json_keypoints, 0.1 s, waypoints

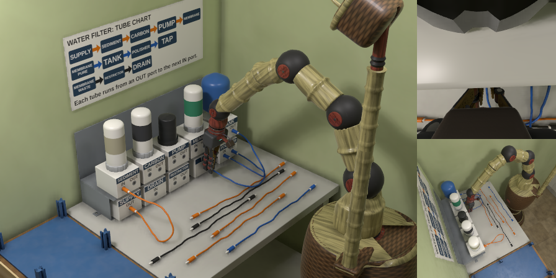R 693 -89 51, 17 -3 -98, -14 -99 0, 12. Camera -545 1661 1418, 50 -70 -50, -81 -58 0
{"arm": {"points": [672.1, -86.2, 169.5, 695.1, -73.6, 51.3, 690.6, -105.3, 51.4]}}

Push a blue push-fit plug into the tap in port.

{"arm": {"points": [687.6, -88.3, 175.3, 716.8, -82.2, 58.6, 714.0, -102.1, 58.6]}}
